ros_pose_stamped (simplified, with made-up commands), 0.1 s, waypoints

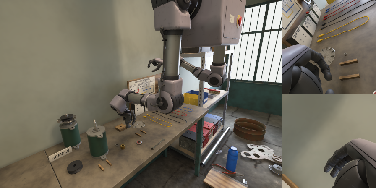R 544 -221 428, 71 28 -65, 60 24 76, 36, tips 15 22 124, 23 73 126, 5 73 125, -11 40 66, -27 38 59. L 393 160 100, -1 -1 -100, -46 89 -1, 7, tips 15 -30 108, 22 -61 109, 5 -43 74, -11 -40 66, -27 -38 60. Base. Camera -252 644 556, 71 -65 -29, -69 -72 -6
right_pose: {position: {x: 0.5437, y: -0.2208, z: 0.4278}, orientation: {x: 0.507, y: 0.753, z: 0.347, w: 0.235}}
right_gripper: {position: 0.0361}
right_thumb: {thumb_x: 0.0147, thumb_y: 0.0215, thumb_z: 0.1243}
right_index: {index_x: 0.0228, index_y: 0.0727, index_z: 0.1257}
right_middle: {middle_x: 0.0050, middle_y: 0.0725, middle_z: 0.1252}
right_ring: {ring_x: -0.0113, ring_y: 0.0402, ring_z: 0.0662}
right_little: {little_x: -0.0270, little_y: 0.0376, little_z: 0.0593}
left_pose: {position: {x: 0.3928, y: 0.1602, z: 0.0998}, orientation: {x: 0.235, y: -0.972, z: 0.006, w: 0.007}}
left_gripper: {position: 0.0072}
left_thumb: {thumb_x: 0.0154, thumb_y: -0.0301, thumb_z: 0.1080}
left_index: {index_x: 0.0222, index_y: -0.0613, index_z: 0.1090}
left_middle: {middle_x: 0.0050, middle_y: -0.0435, middle_z: 0.0736}
left_ring: {ring_x: -0.0113, ring_y: -0.0400, ring_z: 0.0663}
left_little: {little_x: -0.0270, little_y: -0.0376, little_z: 0.0601}
base: {forward: 0.0000, left: 0.0000, turn_left: 0.000}

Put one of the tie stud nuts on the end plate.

right_pose: {position: {x: 0.5442, y: -0.2206, z: 0.4285}, orientation: {x: 0.506, y: 0.753, z: 0.349, w: 0.234}}
right_gripper: {position: 0.0362}
right_thumb: {thumb_x: 0.0148, thumb_y: 0.0213, thumb_z: 0.1243}
right_index: {index_x: 0.0229, index_y: 0.0728, index_z: 0.1257}
right_ring: {ring_x: -0.0115, ring_y: 0.0402, ring_z: 0.0655}
right_little: {little_x: -0.0273, little_y: 0.0373, little_z: 0.0582}
left_pose: {position: {x: 0.3893, y: 0.1449, z: 0.0650}, orientation: {x: 0.165, y: -0.986, z: -0.001, w: 0.002}}
left_gripper: {position: 0.0083}
left_thumb: {thumb_x: 0.0157, thumb_y: -0.0304, thumb_z: 0.1079}
left_index: {index_x: 0.0224, index_y: -0.0625, index_z: 0.1095}
left_middle: {middle_x: 0.0050, middle_y: -0.0435, middle_z: 0.0725}
left_ring: {ring_x: -0.0113, ring_y: -0.0403, ring_z: 0.0667}
left_little: {little_x: -0.0270, little_y: -0.0376, little_z: 0.0591}
base: {forward: 0.0000, left: -0.0002, turn_left: 0.000}
